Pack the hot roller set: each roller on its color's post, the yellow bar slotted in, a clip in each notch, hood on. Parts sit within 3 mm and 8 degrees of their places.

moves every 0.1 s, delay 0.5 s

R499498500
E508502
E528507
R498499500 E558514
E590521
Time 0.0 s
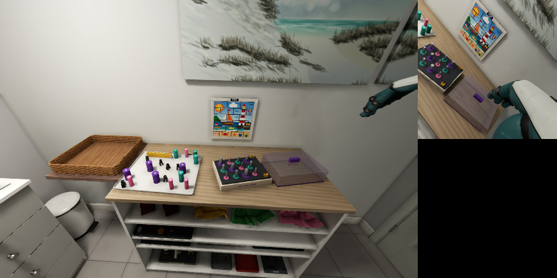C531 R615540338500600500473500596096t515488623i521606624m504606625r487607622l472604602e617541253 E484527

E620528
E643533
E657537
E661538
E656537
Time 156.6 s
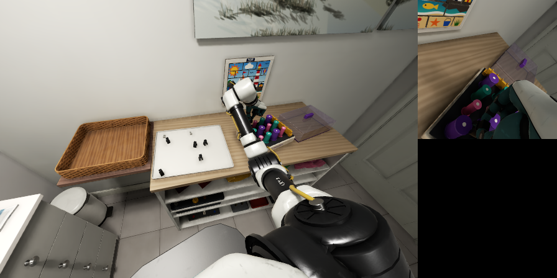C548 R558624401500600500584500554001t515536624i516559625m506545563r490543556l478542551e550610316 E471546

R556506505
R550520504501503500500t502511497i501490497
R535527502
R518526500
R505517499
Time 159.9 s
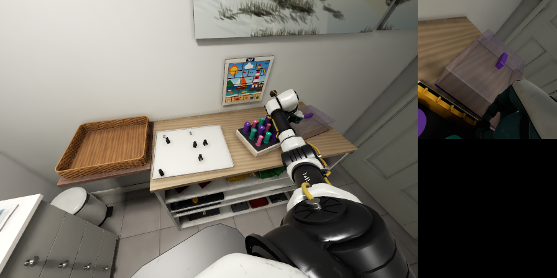C548 R606641407502600501590498544001t516537624i516560625m506545563r490543556l478542551e569602315 E471546

Rt500496500i500504500
Rt500496500i500504499
hold
Rt500496500i500501500m500499505r500498504l500498504
Ri499500500m500499506r500499503l500499503
R500493498m500500506r500498507l501498506
R500485498i499500500m500500504r500499504l500499503
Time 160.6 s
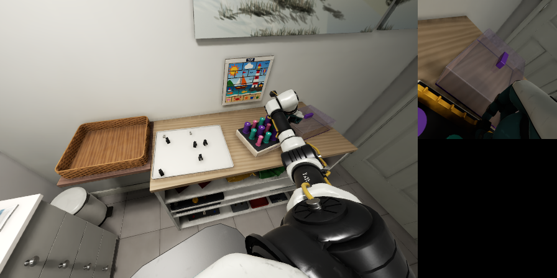C548 R606641407501600501590498544007t516532624i516564625m506545563r490543556l478542551e568602315 E471546

R492474497m500501504r500500504
R477466496500498500500m500500502r500500502l500500502
R460469495500494500500m500500502r500500502
R447479494500489500500m500500502r500500502
R440492493500484501500r500500502l500500502
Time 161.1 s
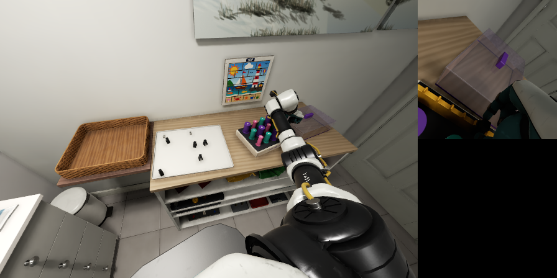C548 R606639407501600501590498544010t515529624i515565625m507544569r490541562l479540556e569601315 E471546

R438499493499481501500r500499501
R438502494499480501500m499500501r500499501
R437503494500479500500l501500501
R437502494500479500500m500499501
R437502494500478501500
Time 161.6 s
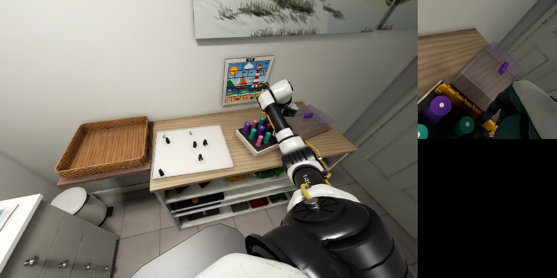C548 R586628405501600501583498555011t515529624i515565625m507544573r490541565l478539558e568605312 E471546

R437502494500478501500
R439502494500479500500
R437502493500479500500
R438502494500479500500
R438502493500479501500
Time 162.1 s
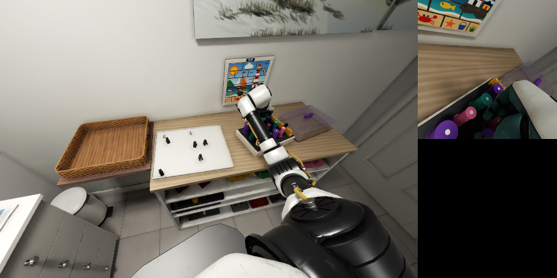C548 R555630402501600501559499581010t515529624i515565625m506543574r490540566l479539560e557615309 E471546

R439502494500479501500
R438502494500479501500
R438502493500479500500
R437502493500479500500
R438502493500479500500
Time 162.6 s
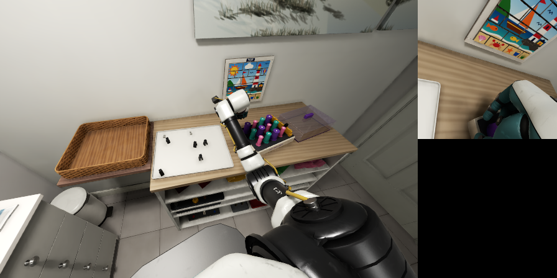C548 R525632400501600501526499597010t515529624i515565625m507543574r490540566l479539560e538621307 E471546

R438502494500479500500
R438502494500479500500
R438501494500479501500
R438502493500479501500
R439502493500480500500
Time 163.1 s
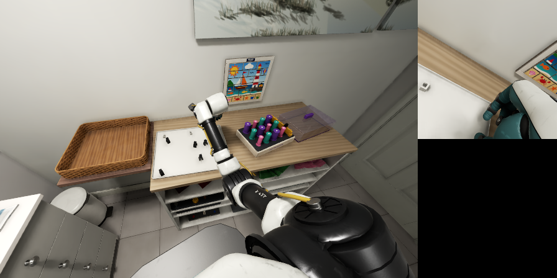C548 R495634397500600501490499600010t515529624i515565625m507543574r490540566l479539560e518622305 E471546

R438503493500481500500
R439505494500484501500
R441510494500488501500
R453514494501493500500
R470516496
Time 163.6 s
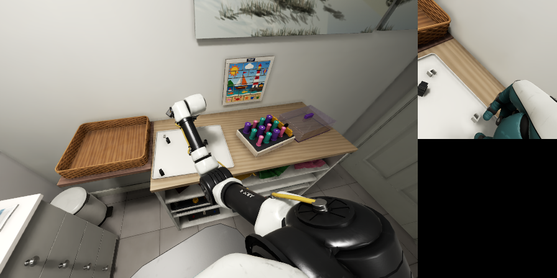C548 R464636395500600500456500590010t515529624i515565625m507543574r490540566l479539560e501616304 E471546

R486513497
R496506499
R500501499500500501500
hold
hold
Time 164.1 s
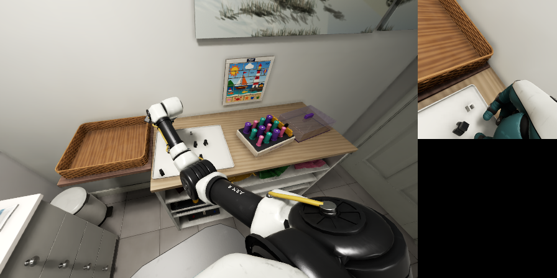C548 R440642392501600500440500580010t515529624i515565625m507543574r490540566l479539560e489607303 E471546

R500498498
hold
R500501498
R500506499
R500514499
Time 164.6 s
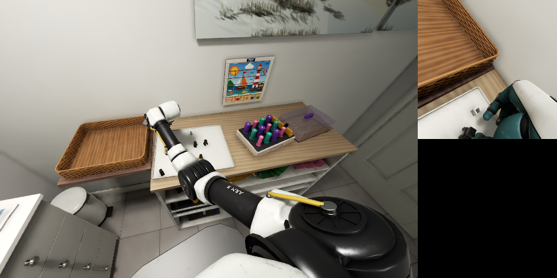C548 R438644392500600500440500580010t515529624i515565625m507543574r490540566l479539560e489607303 E471546

R500521500500499500500
R500523499
R499518499
R499510499
hold
R500499498
hold
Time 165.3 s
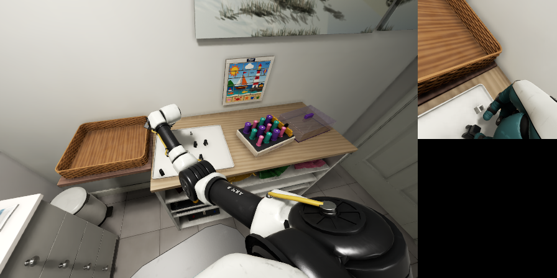C548 R439651393500600500439500580010t515529624i515565625m507543574r490540566l479539560e489608303 E471546

hold
Rt499504500i500496500
hold
hold
Rt500504500i500496500
